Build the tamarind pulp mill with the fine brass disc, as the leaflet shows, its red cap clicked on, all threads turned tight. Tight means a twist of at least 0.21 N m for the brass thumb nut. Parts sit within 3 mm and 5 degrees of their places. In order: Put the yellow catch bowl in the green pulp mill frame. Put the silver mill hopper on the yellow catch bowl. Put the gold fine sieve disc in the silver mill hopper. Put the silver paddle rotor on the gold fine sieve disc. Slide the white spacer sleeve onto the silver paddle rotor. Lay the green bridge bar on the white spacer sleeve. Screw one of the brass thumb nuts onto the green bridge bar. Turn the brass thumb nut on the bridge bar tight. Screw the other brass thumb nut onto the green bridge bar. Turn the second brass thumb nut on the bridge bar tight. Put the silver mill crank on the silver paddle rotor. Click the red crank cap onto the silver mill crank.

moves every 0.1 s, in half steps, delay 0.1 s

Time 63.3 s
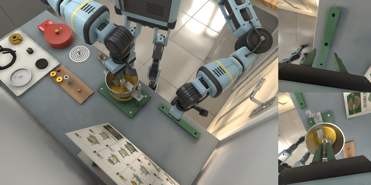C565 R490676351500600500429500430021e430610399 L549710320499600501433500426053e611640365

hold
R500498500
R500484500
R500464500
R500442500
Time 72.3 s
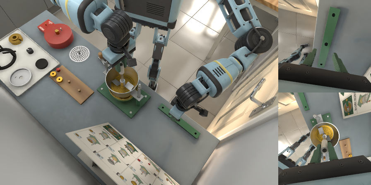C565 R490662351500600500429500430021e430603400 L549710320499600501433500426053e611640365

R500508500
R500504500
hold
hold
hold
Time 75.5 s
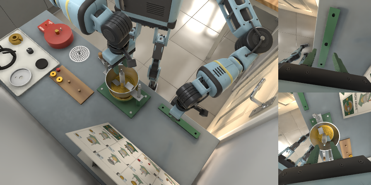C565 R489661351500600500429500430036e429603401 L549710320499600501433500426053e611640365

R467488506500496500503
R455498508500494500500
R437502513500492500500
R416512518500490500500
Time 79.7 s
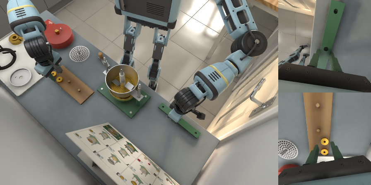C565 R409707368500600500456500410039e386625436 L549717320499600501433500426031e609643366

L476418515
L464408522500498500500e498464488
L455410526e491464484
L452412528e484470483
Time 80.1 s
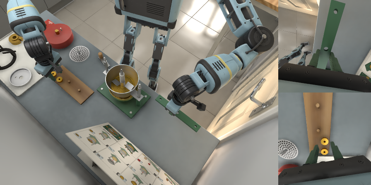C565 R409707368500600500456500410039e386625436 L543699324499600501434500425031e610637364

L453416530e480474484
L459428524e479474486
L467448520
L476462515
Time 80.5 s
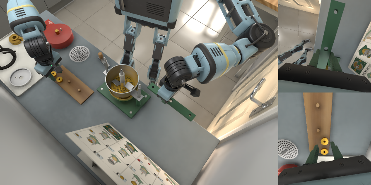C565 R409707368500600500456500410039e386625436 L534682330499600501434500425031e606631361

L480466513
L469454519
L457436525500498500500
L448424530
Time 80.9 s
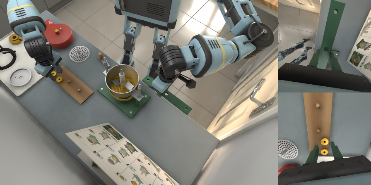C565 R409707368500600500456500410039e386625436 L528672334499600501434500425031e602628359

L445424534
L449438532e458462486
L458456527e468454490
L467474520e477466494
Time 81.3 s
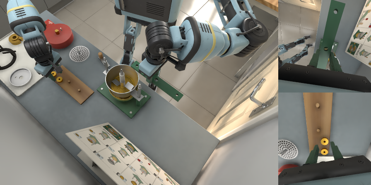C565 R409707368500600500456501410039e386625436 L517658341500600501434501425031e592621355

R500500500 L473484517e479484495
L462492523500498500500e468494495
L444492535e450496495
L425494547498500501500e435494497
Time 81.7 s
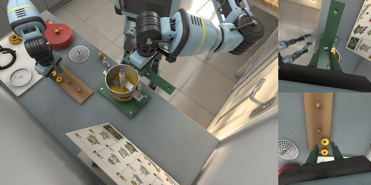C565 R409707368500600500456501410039e386625436 L509655346499600501435501424031e586616354

L417500553e424496498
L422504549e426500501
L435506539e437500504
L461516525
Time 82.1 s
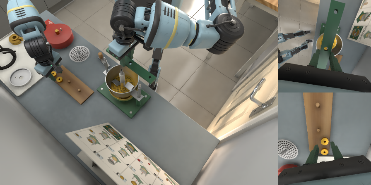C565 R409707368500600500456500410039e386625436 L492655357499600501435500424031e570615354

L483524511
L495518503
hold
hold
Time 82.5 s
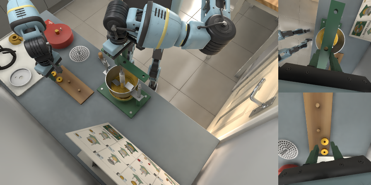C565 R409707368500600500456500410039e386625436 L488659360499600501435500424031e565617354

hold
L499500498
L497502495
L495502491
L494502492
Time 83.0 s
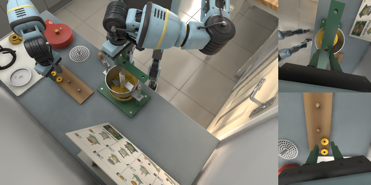C565 R409707368500600500456500410039e386625436 L487659359499600501435500424031e564617354

L494502492
L494504492
L495504491
L496506493
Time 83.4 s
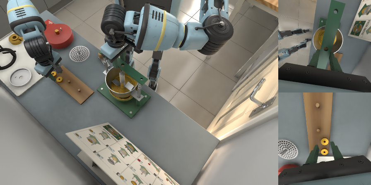C565 R409707368500600500456500410039e386625436 L486660357499600501435500424031e563618354

L497508495
L495508496
L494508494
L497508495
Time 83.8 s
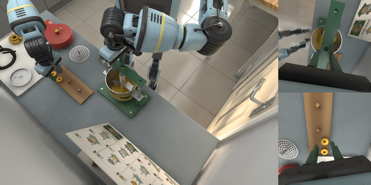C565 R409707368500600500456500410039e386625436 L485662356499600501435500424031e562619355

L499508498
L500510500
L500512500
L500510500
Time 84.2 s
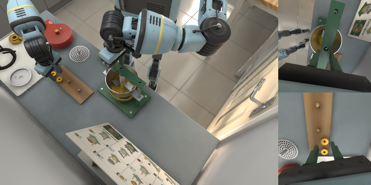C565 R409707368500600500456500410039e386625436 L485664355499600501435500424031e562620355

L500510500
L500510500
L500510500
L500510500
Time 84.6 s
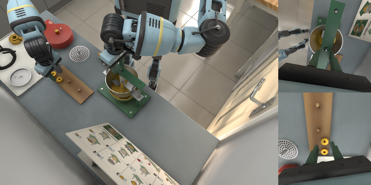C565 R409707368500600500456500410039e386625436 L485667355499600501435500424031e562621355

L500510500
L500510500
L500510500
L500510500
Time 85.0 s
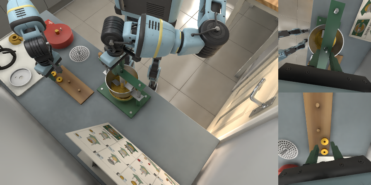C565 R409707368500600500456500410039e386625436 L484669355499600501435500424031e562623355

L500510500
L502508499
hold
hold
hold
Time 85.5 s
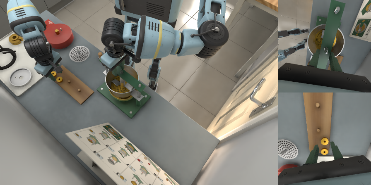C565 R409707368500600500456500410039e386625436 L484671355499600501435500424031e562624355

L500500500
hold
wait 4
L500500500500500500514
hold
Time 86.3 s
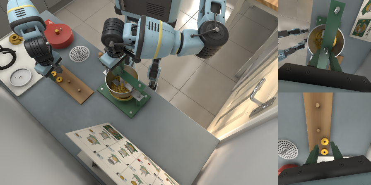C565 R409707368500600500456500410039e386625436 L484671355499600501435500424031e562624355

hold
hold
L500496500
L500480500
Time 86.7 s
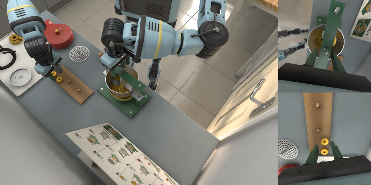C565 R409707368500600500456500410039e386625436 L484671355499600501435500424045e562624355

L500462500
L502444499
L508440494500500500503
L520454478
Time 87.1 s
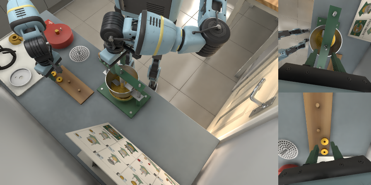C565 R409707368500600500456500410039e386625436 L485663355499600501435500424045e562620355

L537476462500500500505
L556492443
L566502433500500500503
L571510430e558498498
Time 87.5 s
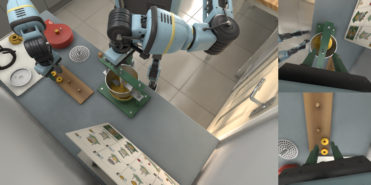C565 R409707368500600500456500410039e386625436 L492656347499600501435500424053e569617354

L570514428500500500503
L569520429
L568530432
L567538435
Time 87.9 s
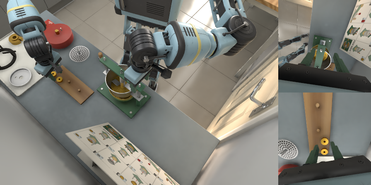C565 R409707368500600500456500410039e386625436 L508659331498600501435500424059e581618354

L565544435499500498500
L564548436
L562550437
L560552438e518512504
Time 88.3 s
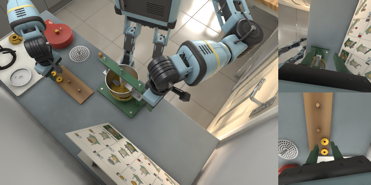C565 R409707368500600500456500410039e386625436 L522669316499600501435500424059e589622355

L561552440
L556546443
L549540451
L536530465
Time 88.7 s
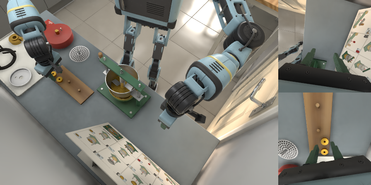C565 R409707368500600500456500410039e386625436 L535680303499600501435500424059e592625356

L522518477
L509508491
hold
L500500500
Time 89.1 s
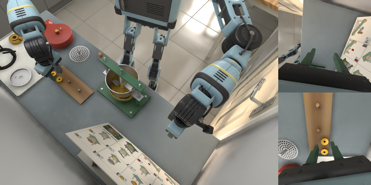C565 R409707368500600500456500410039e386625436 L540685297499600501435500424059e591627356

hold
R500504500
R500514500
R500526500500498500500
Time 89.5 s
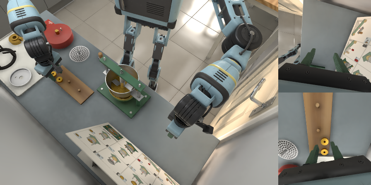C565 R409708368500600500456500410039e386625436 L540685297499600501435500424059e591627356

R500538500
R500540500
R500534500
R500522500
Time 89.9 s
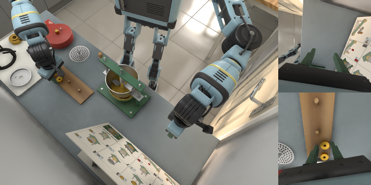C565 R409716368500600501457501410039e387629435 L540685297499600501435500424059e591627356

R500512500
hold
hold
R500498500500500500461
hold
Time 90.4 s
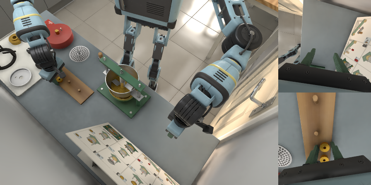C565 R409718368500600500457500410039e388630434 L540685297499600501435500424059e591627356

hold
hold
hold
hold
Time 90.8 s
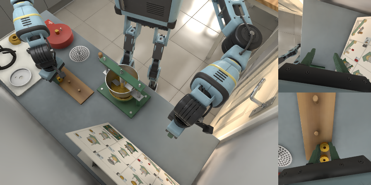C565 R409718368500600500457501410027e388630434 L540685297499600501435500424059e591627356

R502482499500498500500
R505460497500496500500
R521438493500488500500
R539426488500480500500
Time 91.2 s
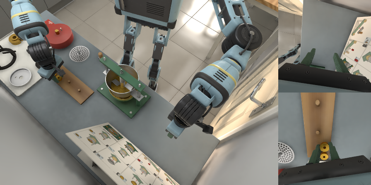C565 R410712367500600500459500409027e387628435 L540685297499600501435500424059e591627356

R554434482502472499500
R563450478502466499500
R565458477500464500500
R565460477500464500500e526478463
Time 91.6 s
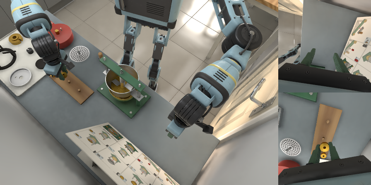C565 R422699363500600501481501402027e389622431 L540685297499600501435500424059e591627356

R565460477500464500500e529476462
R565460477500464500500
R565460477500464500500
R565460477500464500500
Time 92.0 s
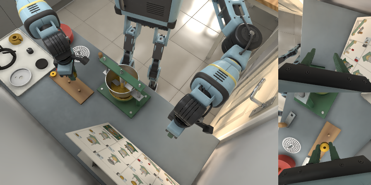C565 R437690358500600501509500400027e395618422 L540685297499600501435500424059e591627356

R565460477500466500500
R565460477500466500500
R565460477499464498500
R565460477500464500500
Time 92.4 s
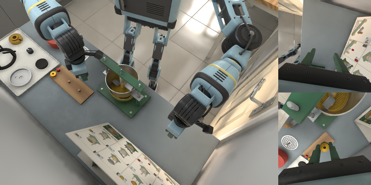C565 R451681353500600500536500407027e404614414 L540685297499600501435500424059e591627356

R566462478500464500500
R565460477500464500500
R565460477500464500500
R565460477500464500500
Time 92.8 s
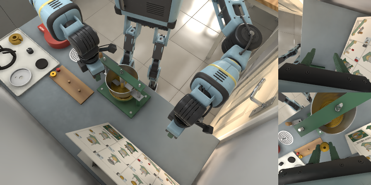C565 R465672348500600501560500420027e414611407 L540685297499600501435500424059e591627356

R565460477500466500500
R563462478500466500500
R565468477499464498500
R565474477499464498500
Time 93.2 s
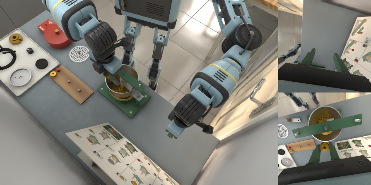C565 R480664343500600501579500439027e427607401 L540685297499600501435500424059e591627356

R563478478498464501500
R563480478498464501500
R565484477500464500500
R565490477500466500500
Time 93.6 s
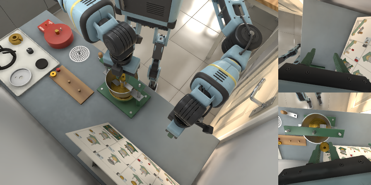C565 R494659338500600500593500464027e442606397 L540685297499600501435500424059e591627356

R559494480500468500500
R550500482498472501500
R533512489498482501500
R517520493500490500500
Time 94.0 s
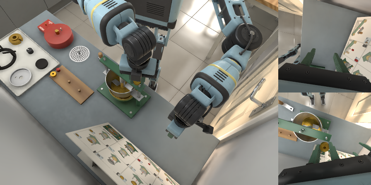C565 R506658333500600500599500486027e459606395 L540685297499600501435500424059e591627356

R505514497
hold
hold
hold
R501504502
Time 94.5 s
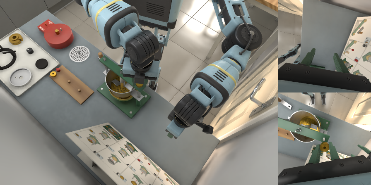C565 R507661333500600501599500488027e462608395 L540685297499600501435500424059e591627356

R500506504
R499508507
R500508509
R502508508
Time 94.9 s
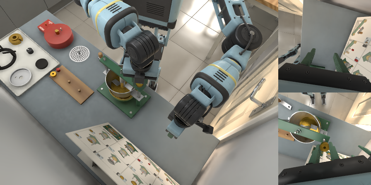C565 R507662334500600501599500488027e461608395 L540685297499600501435500424059e591627356

R500508504497500499500
R499510503
R499510503
R502510504
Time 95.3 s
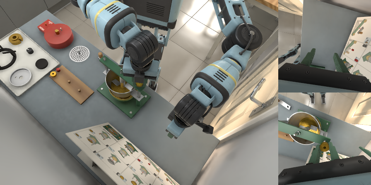C565 R507664335500600499599500488027e458609395 L540685297499600501435500424059e591627356

R501510502
R501512502
R500512500
R500512500
